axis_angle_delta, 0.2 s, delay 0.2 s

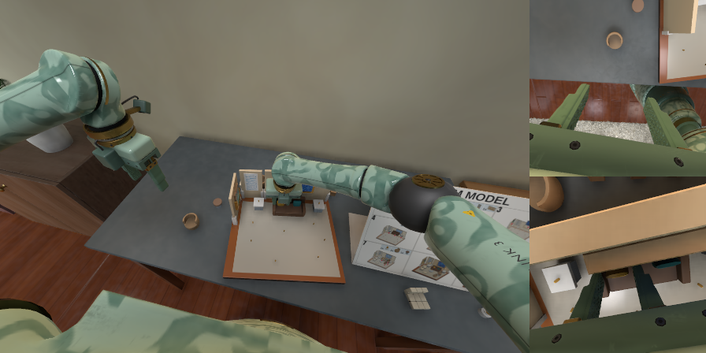R 508 34 74, 15 3 -99, 16 -99 -1, 38. L 339 331 322, 0 0 -100, -21 -98 0, 71. Base. Head 12 49. Camera 119 16 649, 65 13 -75, 20 -98 0

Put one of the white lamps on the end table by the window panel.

right position: 0.0 0.0 1.0; rotation: -0.61 -0.58 0.53 0.1
base: 0.0 0.0 0.0
